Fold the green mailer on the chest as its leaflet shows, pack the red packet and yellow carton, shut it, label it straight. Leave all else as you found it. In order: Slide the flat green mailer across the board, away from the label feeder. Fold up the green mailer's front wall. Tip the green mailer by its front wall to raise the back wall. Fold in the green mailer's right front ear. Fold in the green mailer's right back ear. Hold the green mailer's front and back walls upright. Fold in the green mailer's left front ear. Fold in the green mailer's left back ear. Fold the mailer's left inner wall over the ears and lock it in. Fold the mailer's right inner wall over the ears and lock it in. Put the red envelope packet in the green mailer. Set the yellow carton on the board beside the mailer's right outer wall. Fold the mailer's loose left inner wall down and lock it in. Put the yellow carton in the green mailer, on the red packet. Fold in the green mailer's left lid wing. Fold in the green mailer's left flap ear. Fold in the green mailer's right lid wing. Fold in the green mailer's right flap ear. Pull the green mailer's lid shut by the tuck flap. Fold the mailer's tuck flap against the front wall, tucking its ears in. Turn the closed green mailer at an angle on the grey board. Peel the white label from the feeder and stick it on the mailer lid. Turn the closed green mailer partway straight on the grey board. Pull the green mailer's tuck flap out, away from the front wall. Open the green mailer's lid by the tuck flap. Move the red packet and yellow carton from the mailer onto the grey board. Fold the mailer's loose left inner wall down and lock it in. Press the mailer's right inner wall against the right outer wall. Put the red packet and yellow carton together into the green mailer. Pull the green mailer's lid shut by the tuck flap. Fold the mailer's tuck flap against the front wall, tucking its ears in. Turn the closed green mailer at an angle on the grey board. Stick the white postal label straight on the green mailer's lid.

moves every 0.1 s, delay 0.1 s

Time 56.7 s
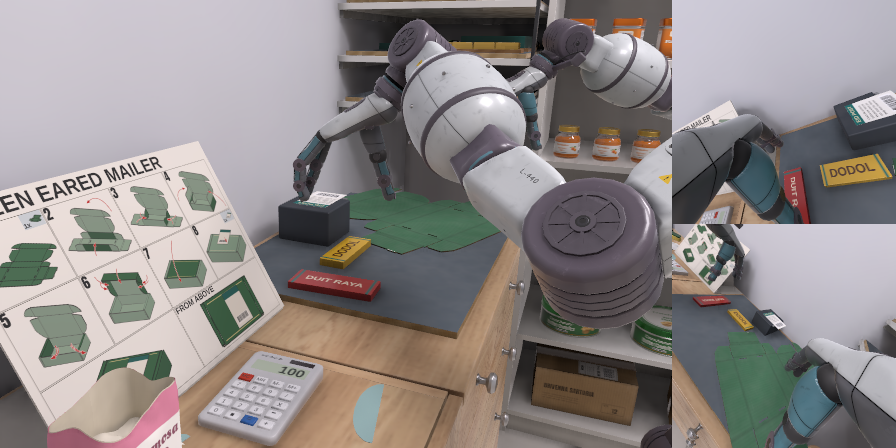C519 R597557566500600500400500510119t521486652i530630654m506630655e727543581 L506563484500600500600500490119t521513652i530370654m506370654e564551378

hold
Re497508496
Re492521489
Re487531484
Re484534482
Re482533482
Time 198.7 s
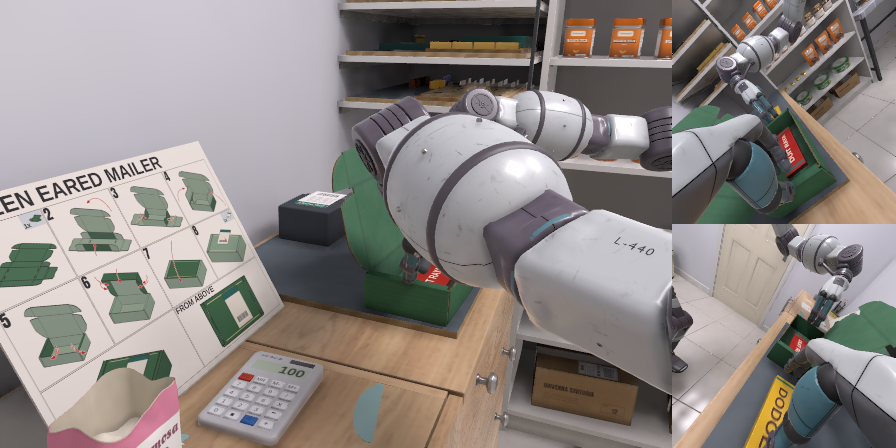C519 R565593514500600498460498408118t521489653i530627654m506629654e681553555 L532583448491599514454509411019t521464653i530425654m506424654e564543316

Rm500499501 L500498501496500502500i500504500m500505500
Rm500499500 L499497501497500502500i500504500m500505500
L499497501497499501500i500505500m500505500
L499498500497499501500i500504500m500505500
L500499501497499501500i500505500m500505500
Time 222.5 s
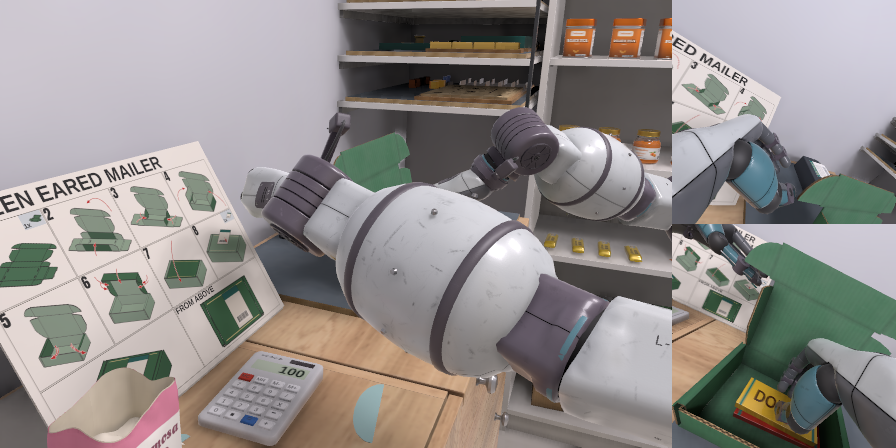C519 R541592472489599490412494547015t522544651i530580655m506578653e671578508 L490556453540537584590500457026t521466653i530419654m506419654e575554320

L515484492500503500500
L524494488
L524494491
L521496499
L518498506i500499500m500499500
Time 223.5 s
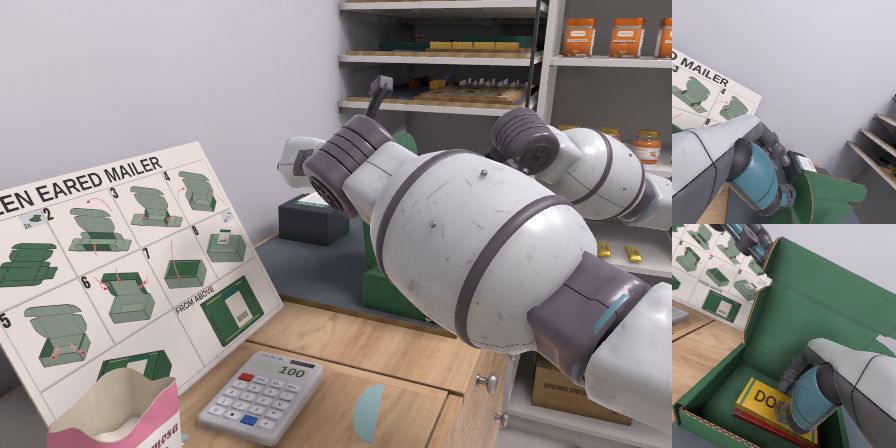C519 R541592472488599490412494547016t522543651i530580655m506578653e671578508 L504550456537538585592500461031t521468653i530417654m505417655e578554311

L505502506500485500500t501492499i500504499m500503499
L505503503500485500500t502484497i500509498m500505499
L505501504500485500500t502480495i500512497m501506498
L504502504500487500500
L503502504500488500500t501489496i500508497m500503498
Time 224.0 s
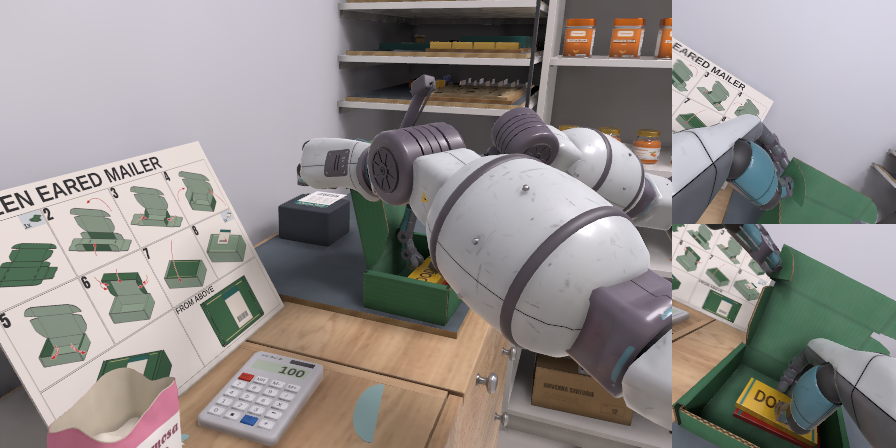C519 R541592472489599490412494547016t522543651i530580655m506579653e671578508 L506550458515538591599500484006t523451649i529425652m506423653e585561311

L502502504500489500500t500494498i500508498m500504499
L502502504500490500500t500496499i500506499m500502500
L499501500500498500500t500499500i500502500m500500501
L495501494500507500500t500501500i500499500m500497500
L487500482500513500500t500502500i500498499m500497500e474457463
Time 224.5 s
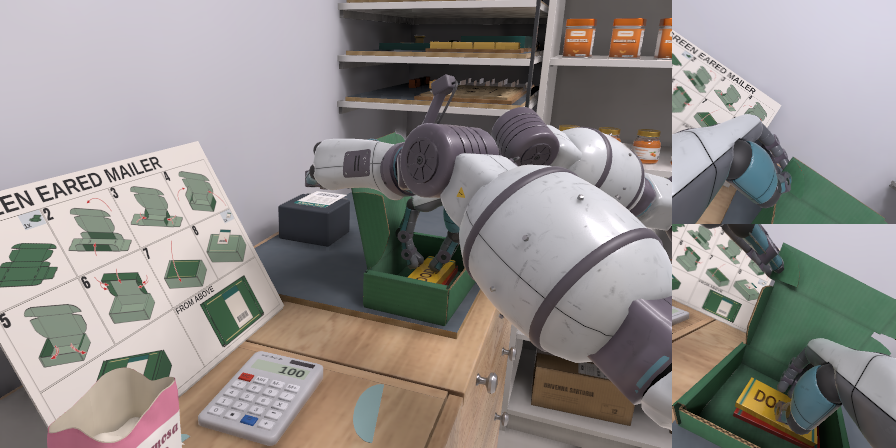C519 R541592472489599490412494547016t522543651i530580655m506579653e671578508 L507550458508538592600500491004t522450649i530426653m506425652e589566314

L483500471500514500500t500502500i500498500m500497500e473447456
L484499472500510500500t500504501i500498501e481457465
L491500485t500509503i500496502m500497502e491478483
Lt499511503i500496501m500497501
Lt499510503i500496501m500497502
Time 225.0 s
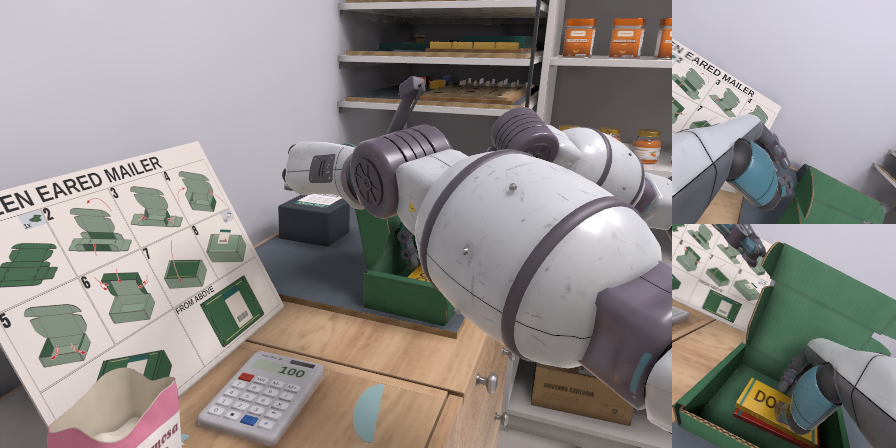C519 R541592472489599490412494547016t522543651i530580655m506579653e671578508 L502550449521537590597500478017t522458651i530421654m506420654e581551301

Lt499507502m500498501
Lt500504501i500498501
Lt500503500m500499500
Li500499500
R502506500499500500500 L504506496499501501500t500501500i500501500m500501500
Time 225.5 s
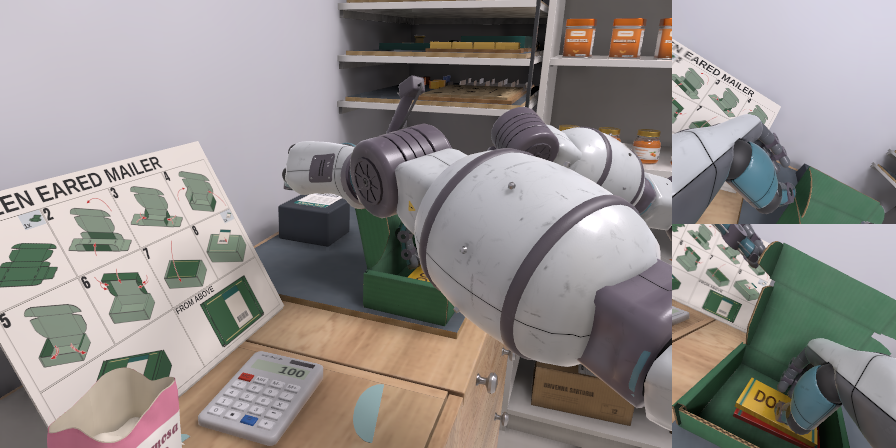C519 R541592472489599490412494547016t522543652i530580655m506579653e671578508 L502550449521538590597500478027t521466653i530418655m506418654e581551301

R504499501498500501500 L514516487495501502500t500499500m500501500
R506493501497501502500 L523525479493501503500t500499500
R506487501497501502500 L528527476492502503500
R506484501497501502500t500497500i500501500e503497506 L529527476491502503500
R506484502497501502500 L528528476491502503500
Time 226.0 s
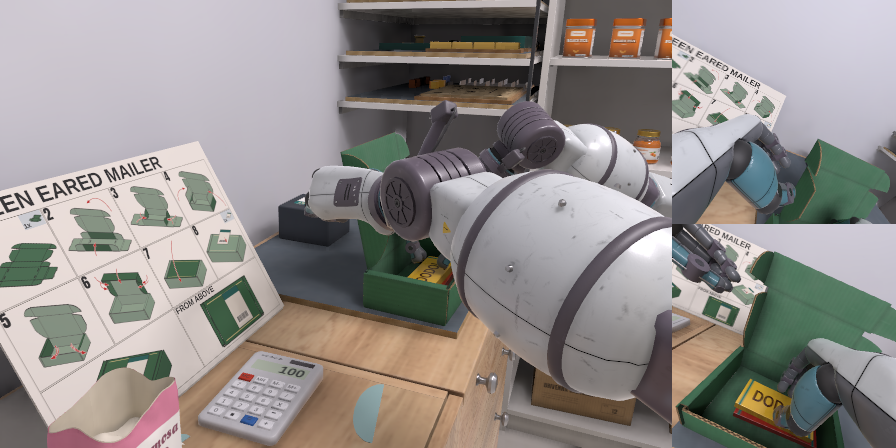C519 R543588473486598486412494548024t521536653i530580655m506581654e673578509 L513561439520549585597502476026t521465653i530419655m506419654e588549289

R506485502497501502500 L527530477491502503500
R505485501497500502500 L527529477491503503500
R508486504496501502500 L530523481490503504500
R516490510494501503500 L534515491486503506500
R523493517492502505500 L538507501483504507500
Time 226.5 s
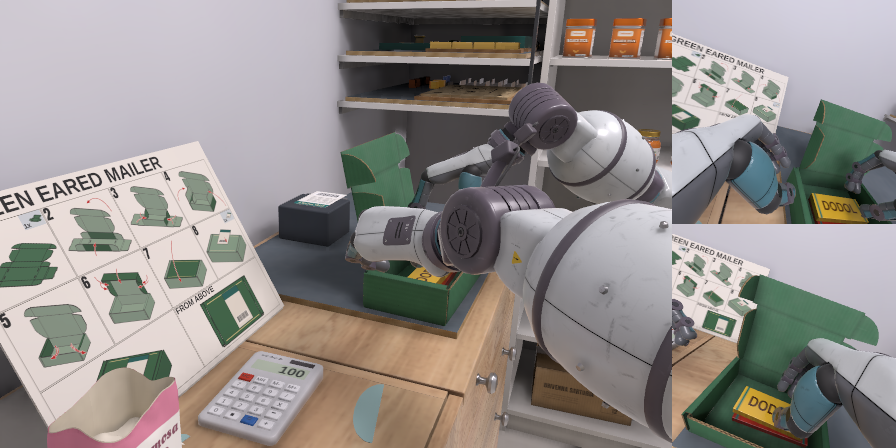C519 R547580474481596480413494550026t521534653i530581655m506581654e678578512 L528574428519564574596505472026t521465653i530419655m506419654e596547278

R527495520491502505500 L540502506481504507500
R526495520491502505500 L540503506481504507500e493499506
R525495519492502505500 L539503504481504507500e491500510
R522495522491502506500 L533503510481504507500e486506520
R516496530488502508500 L524503523482504507500e479516539
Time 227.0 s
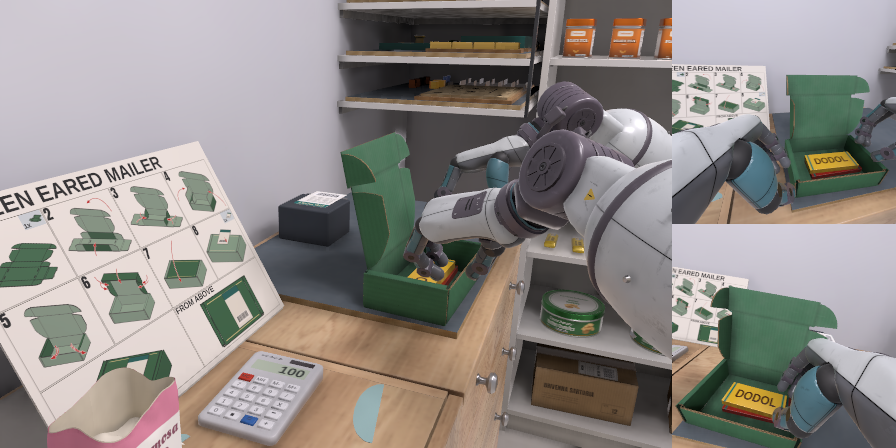C519 R559577484471590467416493554026t521534653i530581655m506581654e698579517 L547576430513586549593507464026t521465653i530419655m506419654e594548282

R511498539486503509500 L515503536483503506500e473521555
R508500544485503509500 L511503542483503506500e471519563
R508498544485503509500 L510501542483503506500
R508498543485504510500 L511502540483504507500
R499500539485504510500 L507502536486503506500
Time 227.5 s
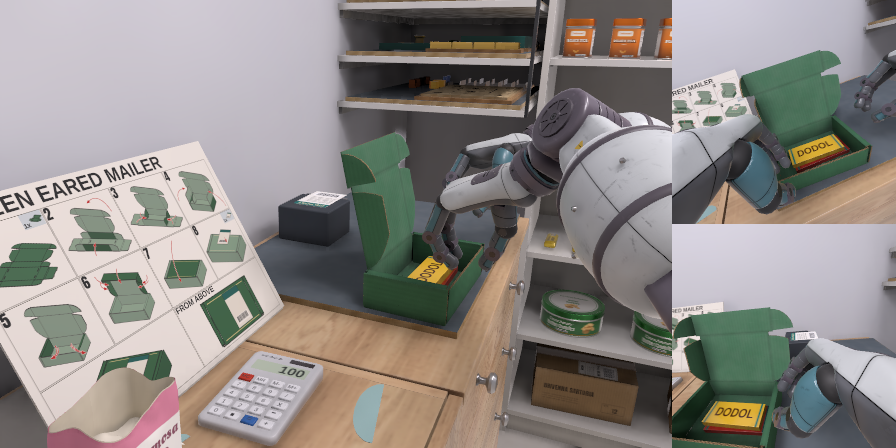C519 R563574504456573448420495560026t521534653i530581655m506581654e716577520 L553578448504597522590506457026t521465653i530419655m506419654e581557312

R479503534485504510500 L496502529
R461506531485504510500 L485503523
R453509529485504509500 L479505519
R452509529486504509500 L479504518e492497518
R453508528486504510500 L481503518500500500500
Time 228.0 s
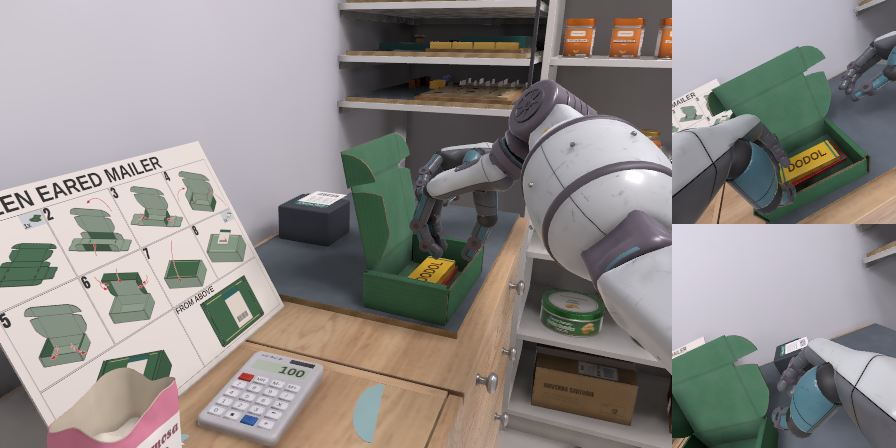C519 R545576520443549435424499565026t521534653i530581655m506581654e706579518 L546579460502599515589505456026t521465653i530419655m506419654e576558327

R461507521488502509500 L484506518
R474504506494497505500 L489514518
R485501492499492501500 L493521517
R490500486501489500500 L494524516
R492500488500491500500 L495519514
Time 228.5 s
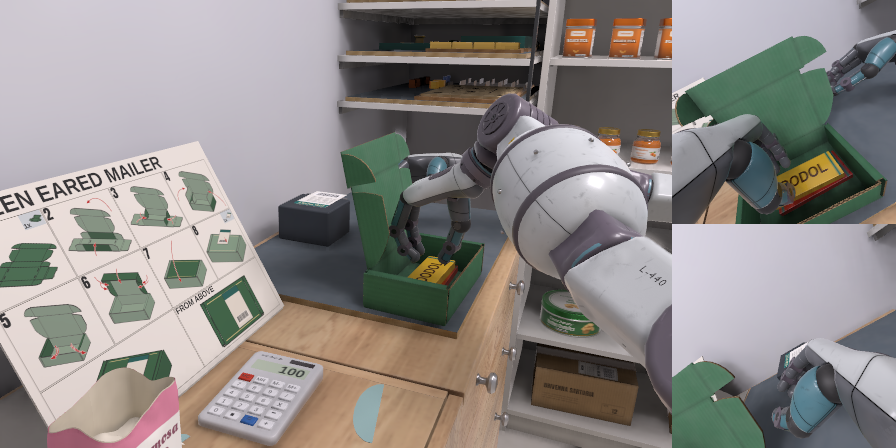C519 R533577522445537425419500559026t521534653i530581655m506581654e693578518 L541587469502599515589505455026t521465653i530419655m506419654e575560336

R496501494500495500500 L497511507
R499500498
hold
hold
hold
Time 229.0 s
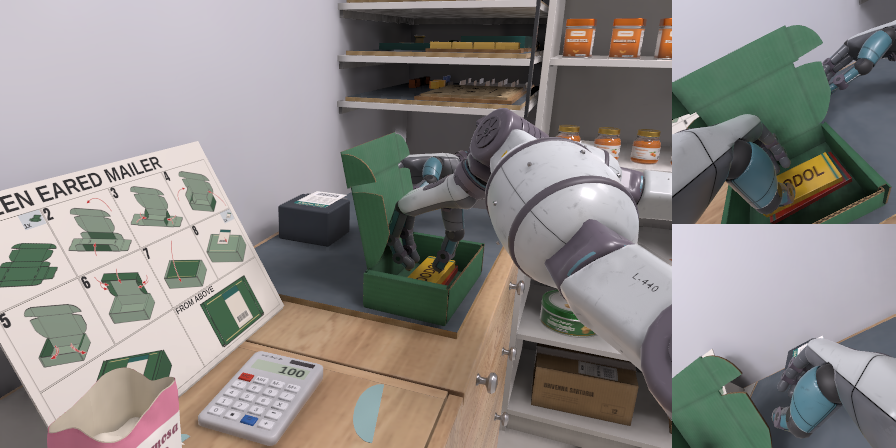C519 R532577520448537423417500556026t521534653i530581655m506581654e690577518 L540589470502599515589505456026t521465653i530419655m506419654e576561337

hold
R499502500 L501500501
hold
L501499500
hold
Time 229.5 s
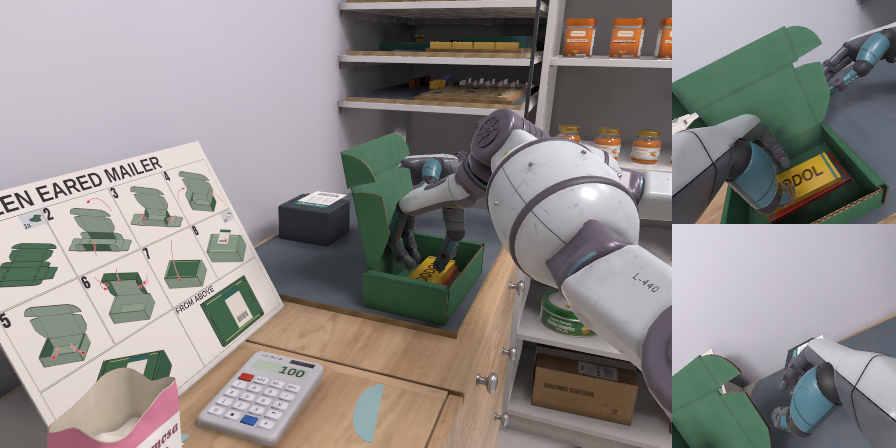C519 R532578520448537423417500556026t521534653i530581655m506581654e690577518 L540589471502599515589505456026t521465653i530419655m506419654e576561337

hold
L501509501i500502500m500501500
L503516503e503503500
L503515502t501494499i500505499m500502499
Lt502487497i500509497m500504499
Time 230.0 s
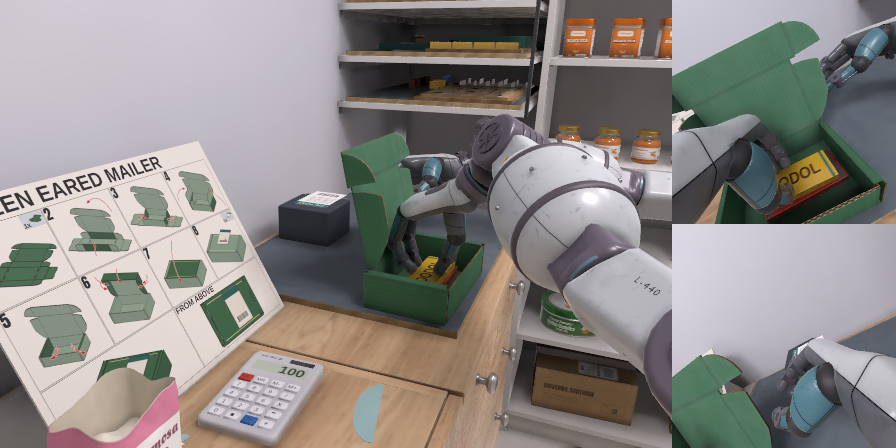C519 R532577520448537423417499556026t521534653i530581655m506581654e690577518 L541591471502599515589505456023t520464652i530422655m506420654e577561337

Lt503481495i500512496m500506498
hold
Lt501492498
R499499499500499500500 Lt499514504i500490503m500497503
R496498493500494500500 Lt499515505m500496504
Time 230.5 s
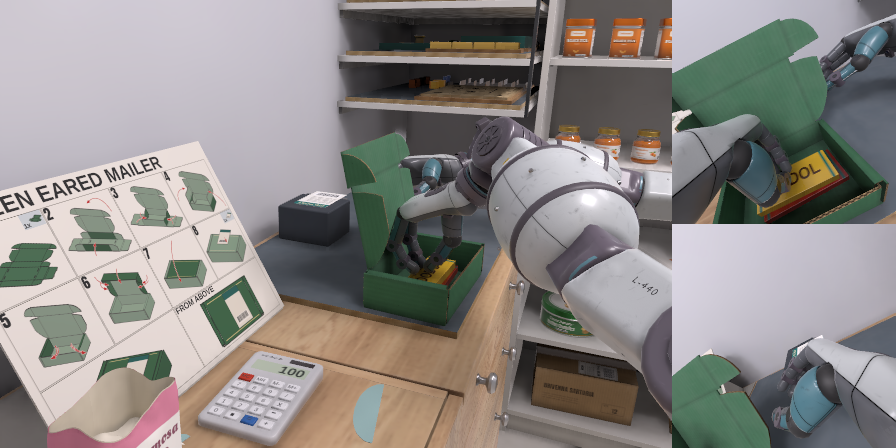C519 R532578520449537423417500555026t521534653i530581655m506581654e690577518 L541592471501599515589506455002t522450649i530430652m506425651e577562337

R495498487500489500500 Lm499495504
R502497486500490500500 Lt499511503i500497501m499494504
R506499492 Lt499511503
R505499498 Lt500512503m500493504
Lt500513503
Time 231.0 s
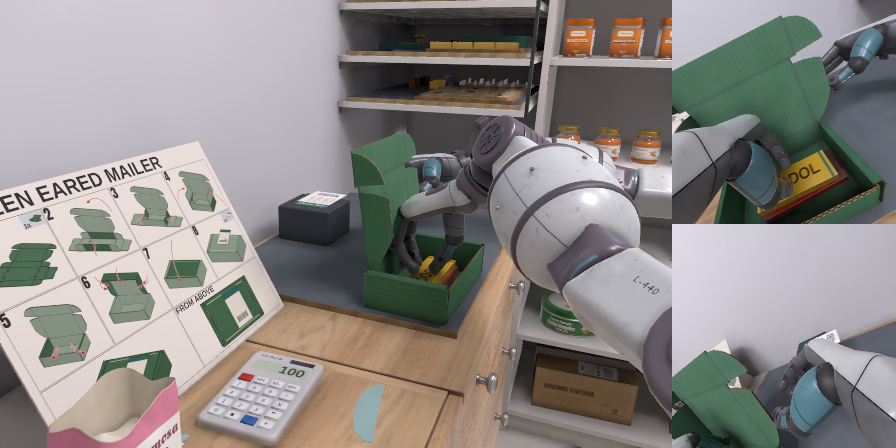C519 R533577515458537417411500545025t521535653i530581655m506581654e688576519 L541592471501599515589506456014t521457652i530421655m506424653e577562337

Lt500514502m500492504
L499501500500500500500t500514502m500492504
Rt501500501
Lt499509502m500492503
L499503500t500497500
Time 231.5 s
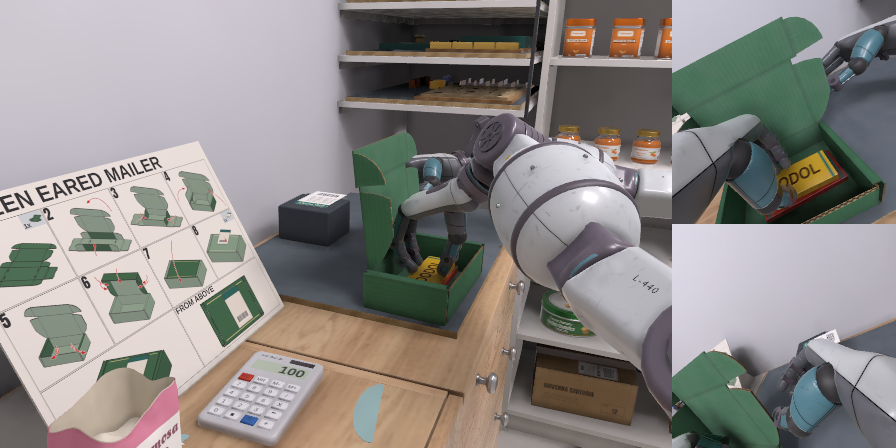C519 R533577515458537417411500545025t521535654i530581655m506581654e688576519 L541591471501599515589506456030t521471655i530421655m506421655e576562337

Rt501499500 Lt500492499
R500501500
R503501499 Lt500495499m499495501
R508500496 Lt500496499m499496501
R512499492t500498500 Lt500496499
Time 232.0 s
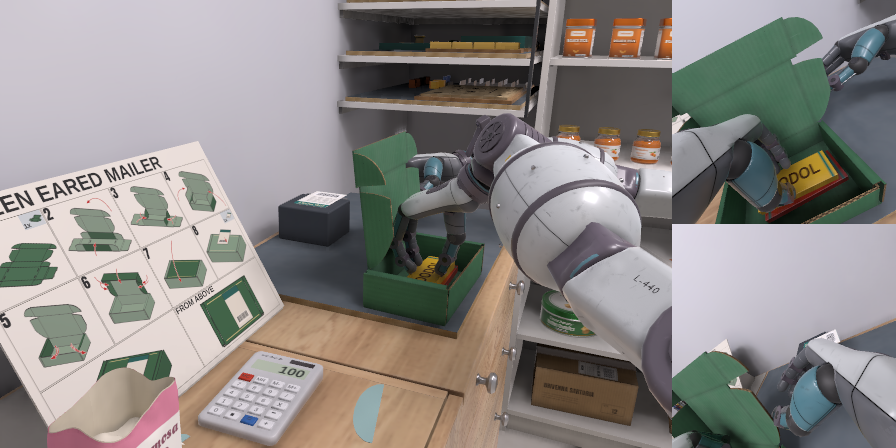C519 R535576515458537417411500545025t522536653i530581655m506581654e689576519 L541591471501599515589506456025t521466654i530421655m506419655e577562337

R515499486 Lt500495499m500498501
R512499483
R507500481t501496501 Lt501495499m500499501
R500499481 Lt501494499
R495499480500500499500t501495501 Lm500501500
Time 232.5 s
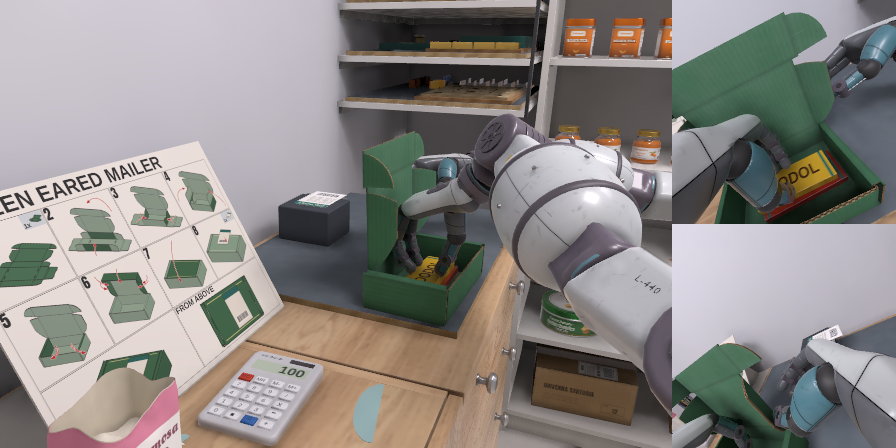C519 R540576507458537418411499546024t520536653i530581655m506581654e695578518 L541591471500599515589506456025t521465654i530421655m505418655e577562337

R493499482500504499500 Lt501493499
R493500485500508500500t502498501i500499500 Lt501493498
R495501487500513500500t502501500 Lm501502500
R497500490500516500500t501506499i500496499m500499500 Lt501493498
R498500491500519501500t501511497i500493498m500497499 Lm501503499
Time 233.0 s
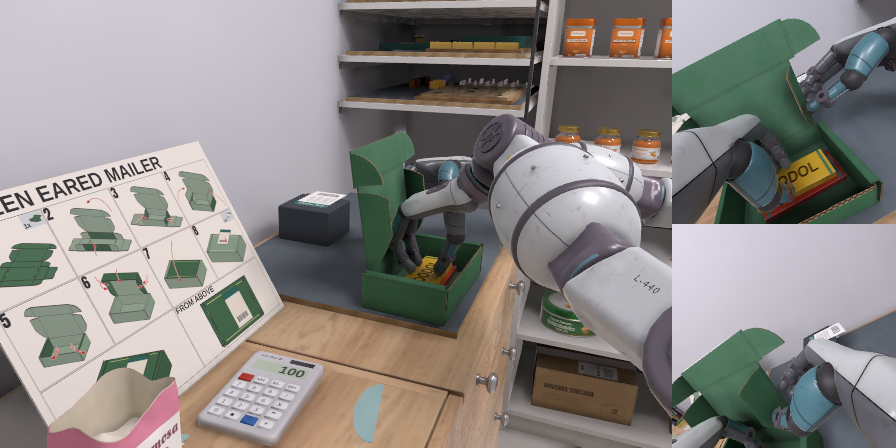C519 R537575501446538425419500559024t521536653i530580654m506581654e698583512 L541591471501599515589506456023t521463653i530421655m506419655e577562337

R498500493500519501500t501512497i500493498 Lm500503499
R498501493500518501500t502517495i500490497m500495498 Lt500501500
R497500494500515500500t503518494i500488496m500495498 Lt499504501
R497501494500514500500t502513496m500496499
R496501494500513500500i499490497m500497500e492515455 Lt500504501
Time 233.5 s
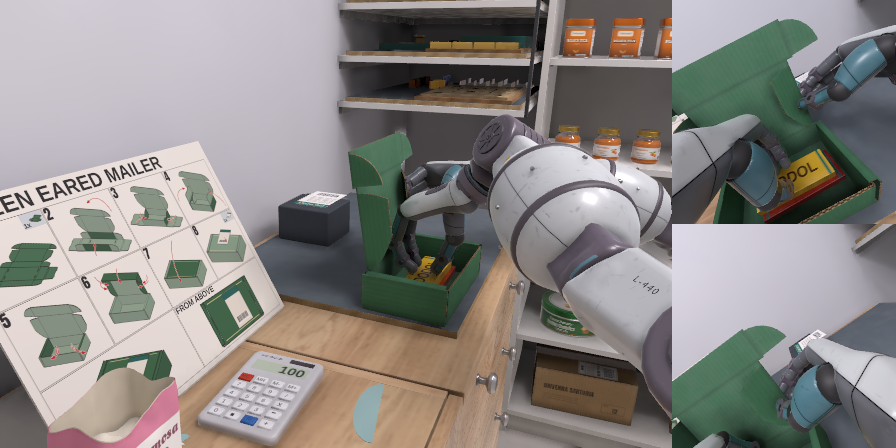C519 R536575499427538443438500579002t522551649i530574653m506574652e697594488 L541592471501599515589506456018t521460652i530421655m506422654e577562337

R497501495500511500500t501507498i499490497e495509469 Lm500500501
R497501496500507500500t501508498i499489497m500497500e497504483 Lt500504501
R497502497500505500500t502509497i500488496e498502490
R497502497500504500500i500489496e499502493 Lt500503501m499499500
R497502497500503500500t501504499i500495499m500499500e499502495 Lm499498500
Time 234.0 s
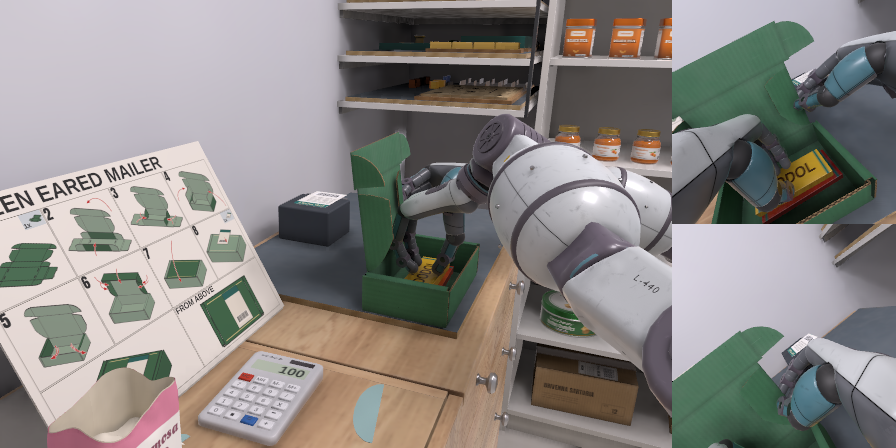C519 R535575498420538453449500586000t522552649i530573653m506572652e696597479 L541591471501599515589506456020t521462653i530421655m506423654e577561337

Rt500499500i500501500m500501500e499501496 Lt501503501
Rm500502500 Lm500499500
Rt500498500i500500499
Rt500498500i500500499m500502500 Lt502503501
Rt500497501i500501500m500502500
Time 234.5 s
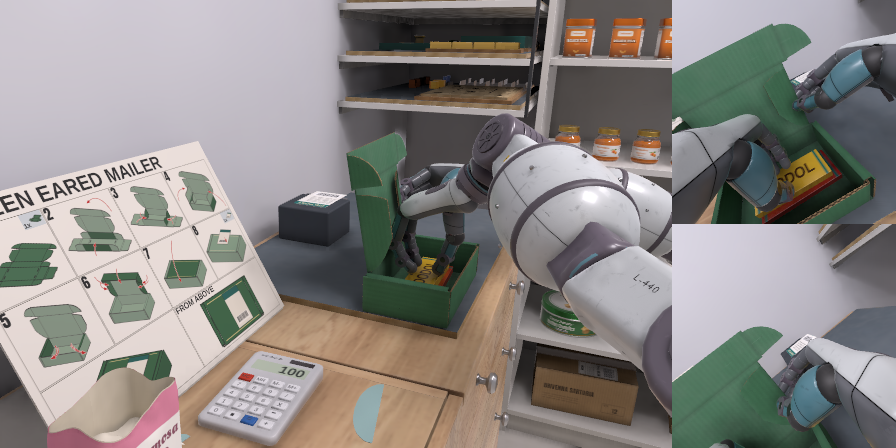C519 R534576497420537453450500587004t521551649i530576653m506574652e696597478 L541591471501599515589505456021t520462653i530421655m505421654e576561337

Rt500494501i499502500m500504500
Rt500494501i499502500
Rt500495500i499501499
Rt500497500 Lt502503501
hold
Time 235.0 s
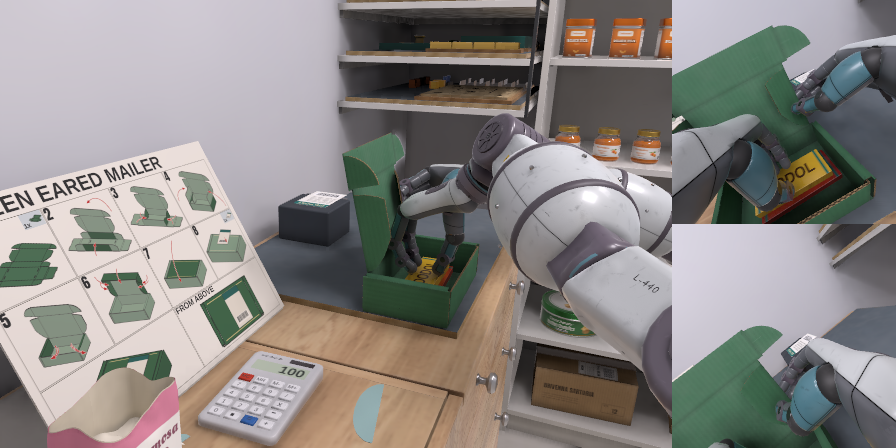C519 R534576497420537453450500587014t521544650i529579653m506578652e696597478 L541591471501599515589505456021t521462653i530421655m505421654e576561337

hold
R501500502500497500500t500500501
R503500506500493500500t500501500i501499500 Lt503504501
R505499510500490500500
R506500511500489500500t500502499
